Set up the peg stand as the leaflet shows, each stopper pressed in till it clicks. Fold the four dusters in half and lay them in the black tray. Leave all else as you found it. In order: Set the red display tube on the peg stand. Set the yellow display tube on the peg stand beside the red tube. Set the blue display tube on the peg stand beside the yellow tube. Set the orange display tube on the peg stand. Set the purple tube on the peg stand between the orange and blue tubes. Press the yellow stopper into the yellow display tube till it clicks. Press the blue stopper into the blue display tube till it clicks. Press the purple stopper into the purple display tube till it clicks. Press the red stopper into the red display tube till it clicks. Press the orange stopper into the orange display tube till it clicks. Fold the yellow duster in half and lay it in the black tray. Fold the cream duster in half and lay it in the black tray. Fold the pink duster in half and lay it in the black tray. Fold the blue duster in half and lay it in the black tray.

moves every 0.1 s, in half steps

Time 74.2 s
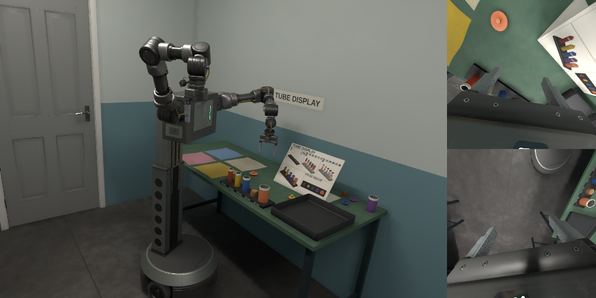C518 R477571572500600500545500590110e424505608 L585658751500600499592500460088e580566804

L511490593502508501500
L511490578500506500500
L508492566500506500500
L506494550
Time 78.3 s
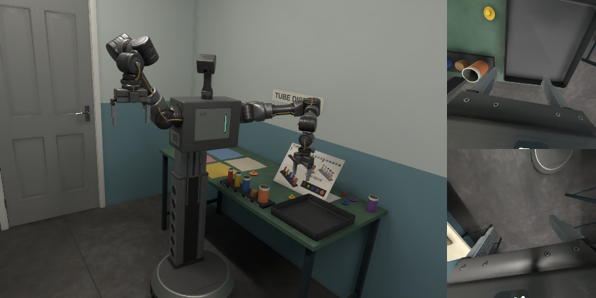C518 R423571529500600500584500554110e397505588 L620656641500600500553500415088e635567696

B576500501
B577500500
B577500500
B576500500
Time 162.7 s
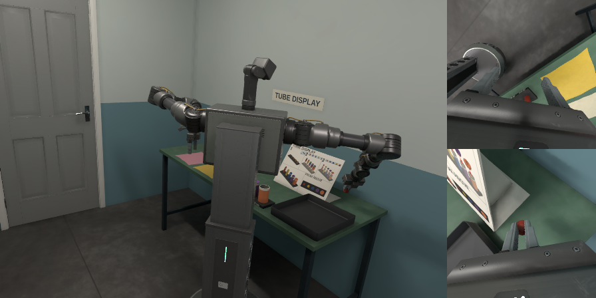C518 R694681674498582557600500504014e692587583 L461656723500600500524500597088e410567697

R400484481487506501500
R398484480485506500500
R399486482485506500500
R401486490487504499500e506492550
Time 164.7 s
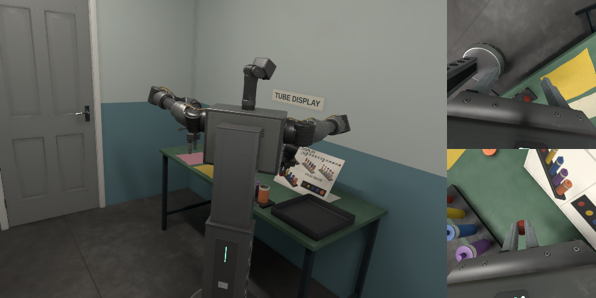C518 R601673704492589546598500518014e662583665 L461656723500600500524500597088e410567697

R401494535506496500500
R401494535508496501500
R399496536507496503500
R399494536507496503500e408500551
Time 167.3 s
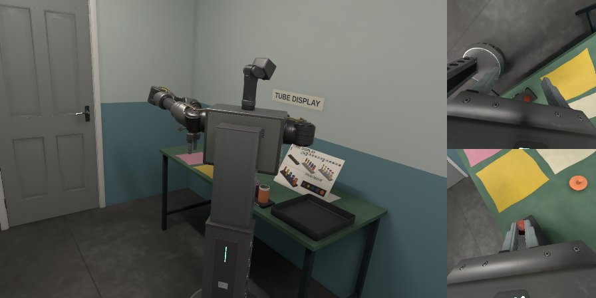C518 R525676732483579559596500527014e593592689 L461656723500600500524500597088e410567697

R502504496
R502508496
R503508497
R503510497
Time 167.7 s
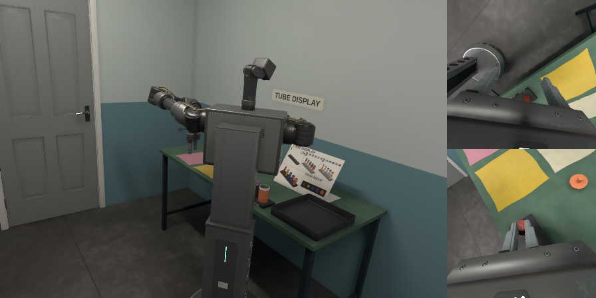C518 R525677731483579559596500527014e593593689 L461656723500600500524500597088e410567697

R501510498
R500510500
R500508500
R500508500
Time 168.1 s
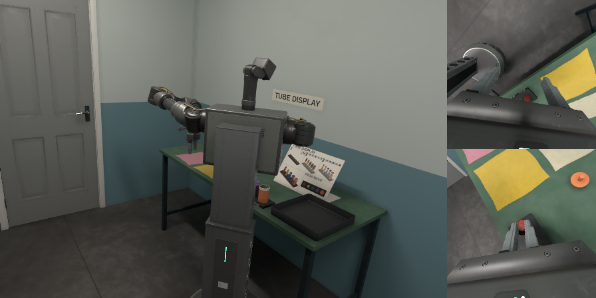C518 R525679731483579559596500527014e593594689 L461656723500600500524500597088e410567697

R500510500
R500510500
R501510498
R501510498
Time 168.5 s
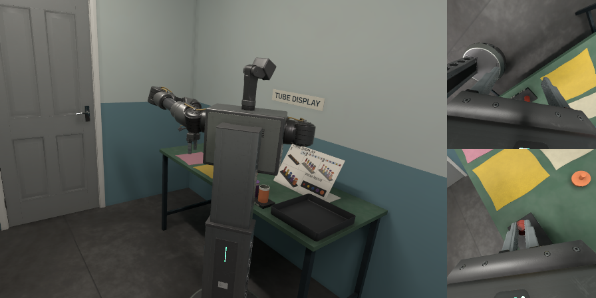C518 R525680731483579560596500527014e593596689 L461656723500600500524500597088e410567697

R500500500
hold
hold
R500500500
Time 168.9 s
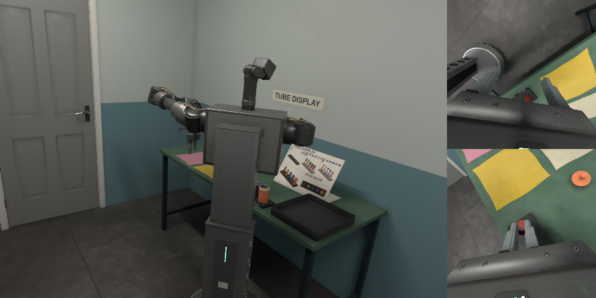C518 R525680731483579559596500527014e593596689 L461656723500600500524500597088e410567697

hold
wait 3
R500506500
R500510500
R502516501
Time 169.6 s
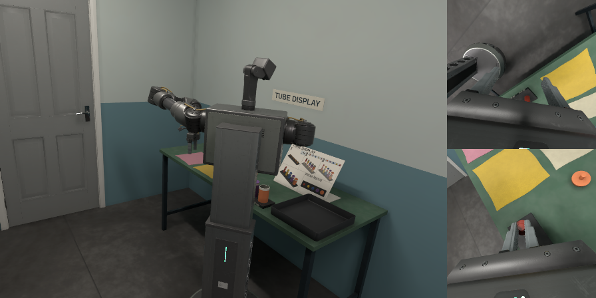C518 R525681731483578560596500527014e593596688 L461656723500600500524500597088e410567697

R501520503
R501522503
hold
R501522503
R501524503
hold
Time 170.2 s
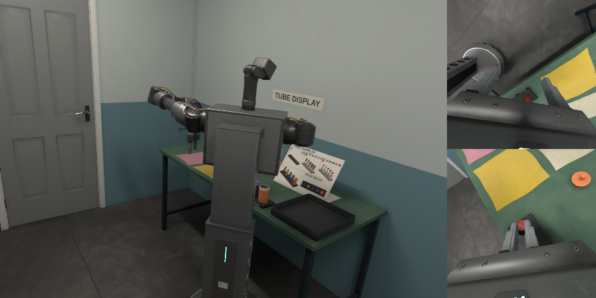C518 R525681731483578561596500527014e593597688 L461655722500600500524500597088e410567697

R500526504
hold
hold
R501526503
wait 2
R502520501494500498526
R503516499
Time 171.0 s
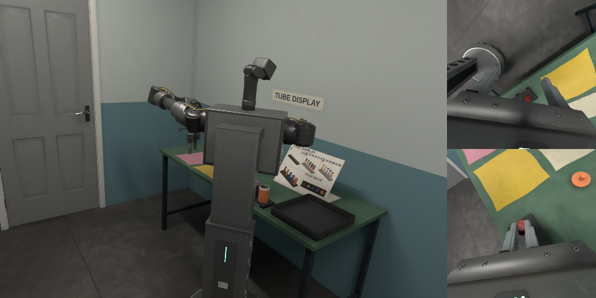C518 R525681731483577561596500527014e593597688 L461655722500600500524500597088e410567697

R501510498
R504504495
R502492494
R504476495
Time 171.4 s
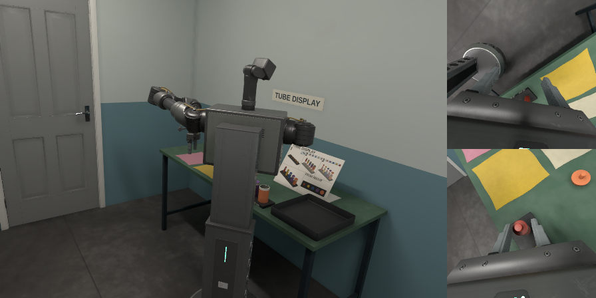C518 R525681731483579559596500527040e593596689 L461656723500600500524500597088e410567697

R504456495
R507444494
R518448492497508503500
R530458491493518506500
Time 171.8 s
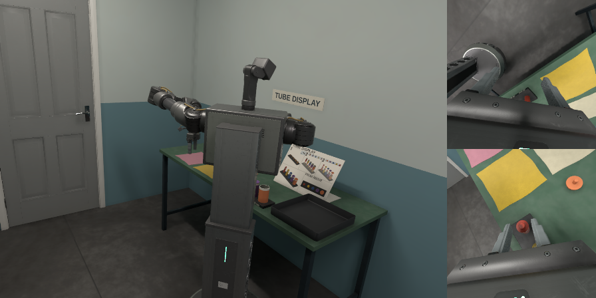C518 R527671730484579559597501526040e595590689 L460656723500600500524500597088e410567697

R543478490491528507500
R548488489489532506500
R553496487486534507500
R553496487488534508500
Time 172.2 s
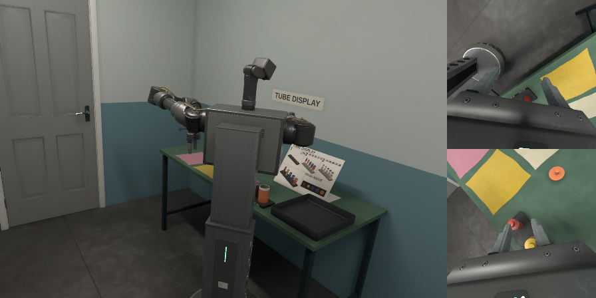C518 R536668727491583555600507505040e599588689 L461656723500600500524500597088e410567697

R553496487488534508500e519480501
R551496486488534508500e514464503
R550494488486534507500e511454500
R549494486486532507500e515458500
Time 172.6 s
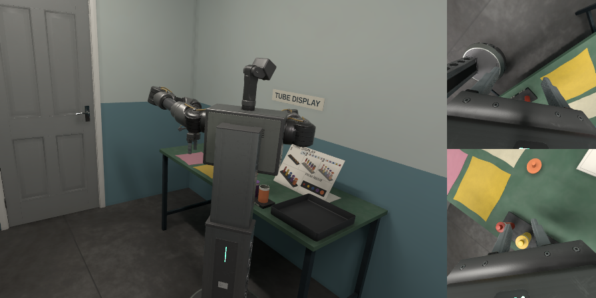C518 R546667725498587550598512482040e603583690 L461656723500600500524500597088e410567697

R551494486486532507500e518460499
R552496484488534508500e519460497
R551496486488534508500e521462496
R551494486488534508500e524462495
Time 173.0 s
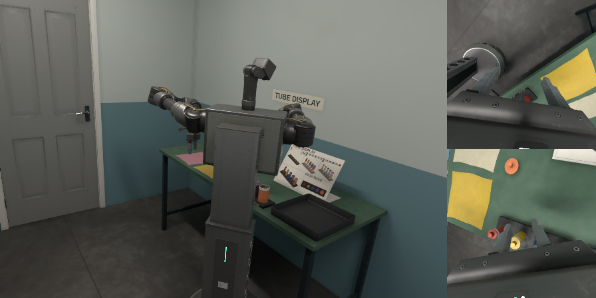C518 R556666722504591542590515459040e607575689 L461656723500600500524500597088e410567697

R549494486486532507500e530478495
R549496486486532507500e535488495
R549496486487534510500e542494493
R551496486488534508500e538484492
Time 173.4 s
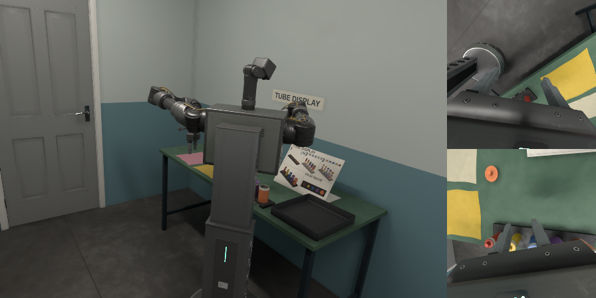C518 R565665719507594533578516439040e613572688 L461656723500600500524500597088e410567697

R549494486488534508500e534474490
R547494485488532508500
R550494484488534508500
R549494486486532507500
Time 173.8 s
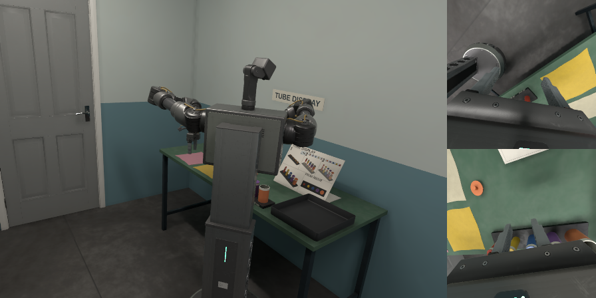C518 R575664716508597523561514422040e621569686 L460656723500600500524500597088e410567697

R549494486485532509500
R549494486487534510500
R547494485488534508500
R547494485488532508500
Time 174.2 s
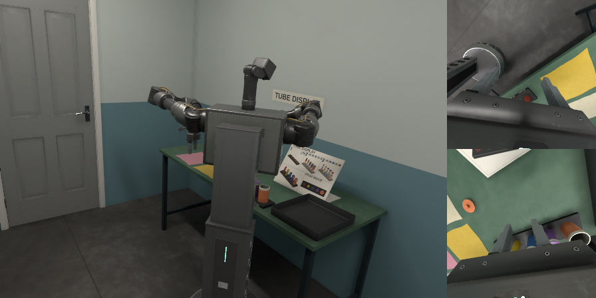C518 R585663713506599513540510409040e631569683 L461656723500600500524500597088e410567697

R542494487488530508500
R539496488489528506500e535488484
R535496488490524504500e521476487
R532494491491522505500e521480487
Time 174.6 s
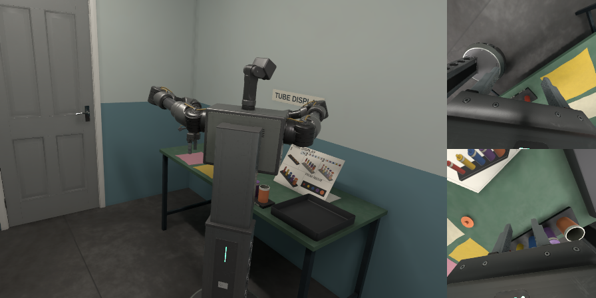C518 R592662711503600506524505403040e638567680 L461656723500600500524500597088e410567697

R525496493494518504500e522492488
R520496493494514504500
R516498493497510503500
R512498496497508503500
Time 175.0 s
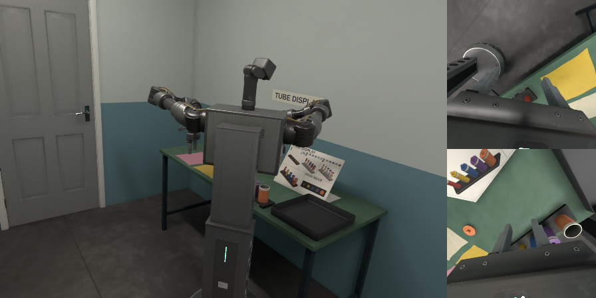C518 R597661710501600501512501401040e642566678 L461656723500600500524500597088e410567697

hold
hold
hold
hold
B500500505
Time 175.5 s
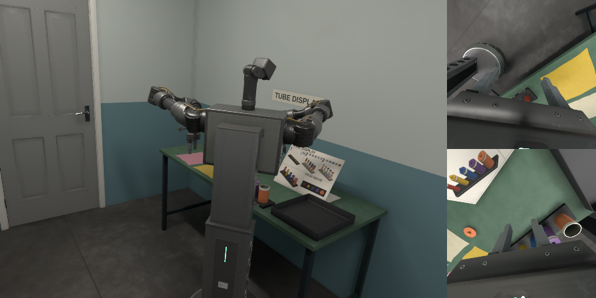C518 R597661710500600500510500400040e643566677 L461656723500600500524500597088e410567697

B500500514
B500500526
L496500498 B500500536
R496498500 B500500545
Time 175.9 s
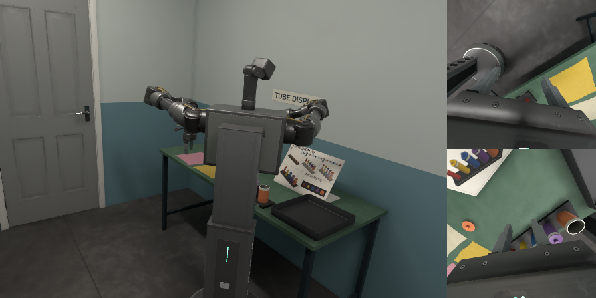C518 R590661714500600500516500401040e637566684 L453656718500600500518500598088e404567689

R496498500 L496500498 B500500554
L498500499 B500500562
R498500499 B500500569
L499500497 B500500574
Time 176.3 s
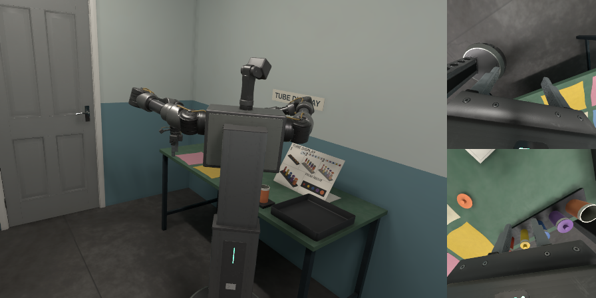C518 R568661722500600500533500406040e620566701 L432656703500600500501500600088e389567665

B500500578
L499500497 B500500582
B500500584
R500500500 B500500586
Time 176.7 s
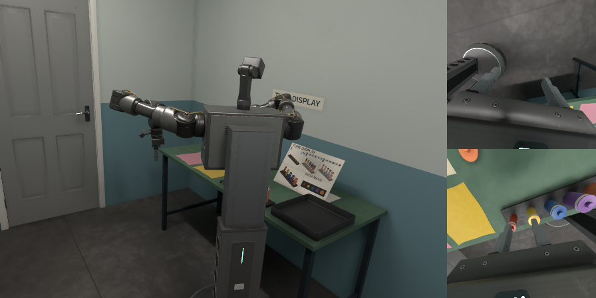C518 R537661727500600500554500416040e592566719 L409656676500600500478500597088e376567630

B500500584
B500500581
B500500579
B500500574
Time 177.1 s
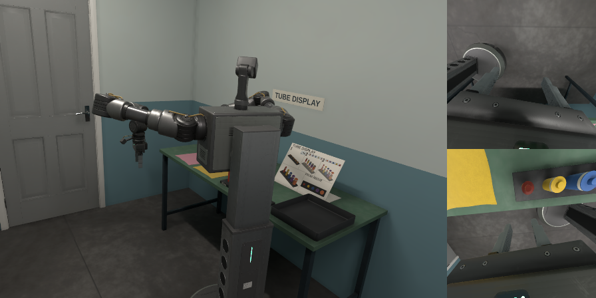C518 R505661725500600500572500431040e561567730 L393656645500600500455500589088e372567592

B500500566
B500500559
B500500551
R504500502 L501498503 B500500543
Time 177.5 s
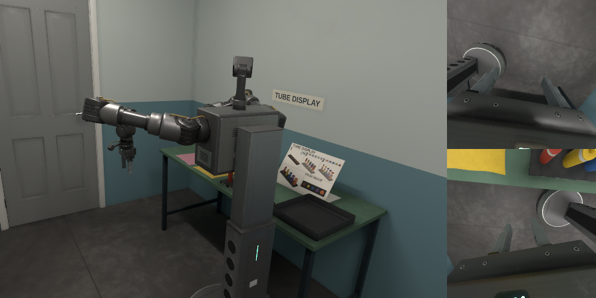C518 R483661718500600500583500445040e537567733 L386656620500600500440500580088e375567564

B500500534
L501500503 B500500523
L503500503 B500500513
R504500502 B501500504
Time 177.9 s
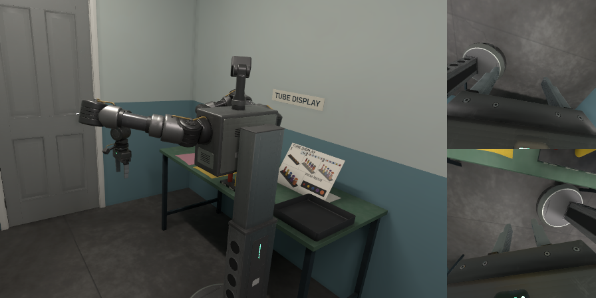C518 R474661714500600500587500451040e526567733 L385656610500600500435500576088e377567553

B506500500
R503500503 B512500499
L498500504 B519500499
B526500500
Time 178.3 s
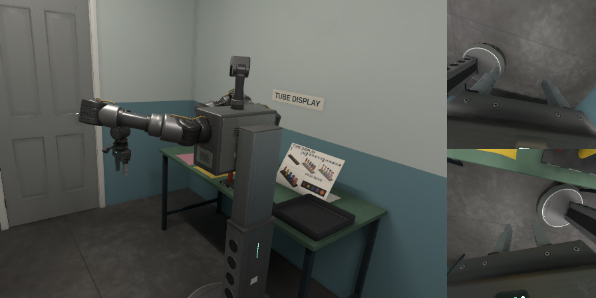C518 R472661718500600500587500451040e524566736 L383655613500600500434500575088e374567557

B533500500
B539500500
B544500500
B549500500
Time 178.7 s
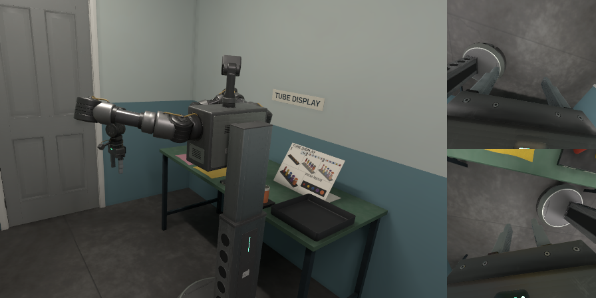C518 R461661730500600500587500451040e514566748 L372655625500600500434500575088e364567569

B553500500
B559500500
B563500500
B567500500
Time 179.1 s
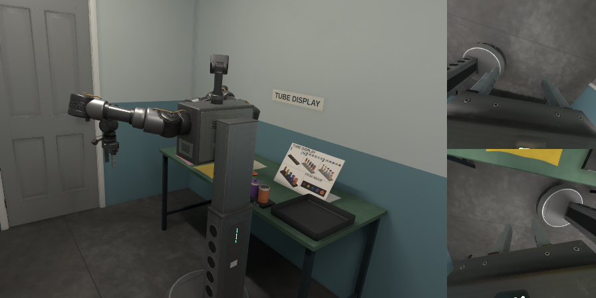C518 R446661747500600500587500451040e498567766 L357655643500600500434500575088e349567587

B570500500
B572500500
B573500500
B576500500
